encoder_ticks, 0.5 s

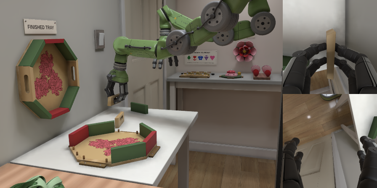R joints 4 -22 84 55 109 160 35, 475 -224 203, 0 0 -100, 34 94 0, 126, tips 18 -74 147, 18 74 147, -18 74 147, -18 -74 147. L joints -19 34 14 45 148 98 -19, 657 14 61, 21 -3 -98, 97 -13 21, 7, tips 19 11 145, 18 -12 146, -18 -12 146, -18 11 146. Torso joints 763. Base. Camera 77 1211 351, 34 -92 -20, -94 -35 -2
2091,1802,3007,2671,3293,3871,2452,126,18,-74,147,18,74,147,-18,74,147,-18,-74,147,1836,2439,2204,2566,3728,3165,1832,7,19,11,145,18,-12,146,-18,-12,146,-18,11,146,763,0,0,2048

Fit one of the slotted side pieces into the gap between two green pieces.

2091,1803,3005,2671,3293,3870,2452,126,18,-74,147,18,74,147,-18,74,147,-18,-74,147,1962,2193,2419,2718,3663,3428,1235,0,19,-21,124,18,32,113,-18,33,112,-18,-34,112,763,0,0,2048
